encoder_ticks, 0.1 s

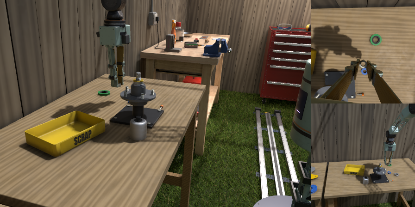R joints -8 54 84 1 44 -163, 917 121 99, -2 0 -100, -17 -99 0, 29. Torso joints 229. Base. Camera 423 1234 460, 25 -90 -36, -96 -28 3
1961,2661,2999,2054,2546,194,29,229,0,0,2048

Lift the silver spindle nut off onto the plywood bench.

1966,2694,3001,2052,2497,220,1,229,0,0,2048
